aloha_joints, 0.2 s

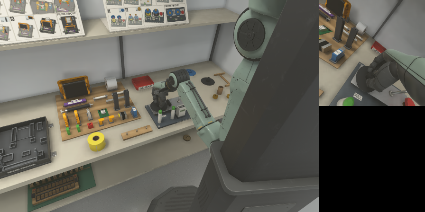R joints -24 -10 125 -3 -77 4, 456 177 61, 0 0 -100, 94 34 1, 20, tips 19 36 149, 31 75 149, 8 74 150, -13 52 67. Torso joints 628. Base. Camera -332 297 747, 74 -11 -67, -10 -99 6
[-0.415, -0.182, 2.176, -0.044, -1.344, 0.068, 0.17, 0.019, 0.036, 0.149, 0.031, 0.075, 0.149, 0.008, 0.074, 0.150, -0.013, 0.052, 0.067, 0.628, 0.000, 0.000, 0.000]

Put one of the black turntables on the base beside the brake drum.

[-0.415, -0.182, 2.176, -0.044, -1.345, 0.067, 0.26, 0.019, 0.030, 0.149, 0.031, 0.082, 0.149, 0.008, 0.082, 0.150, -0.013, 0.050, 0.071, 0.628, 0.000, 0.000, 0.000]
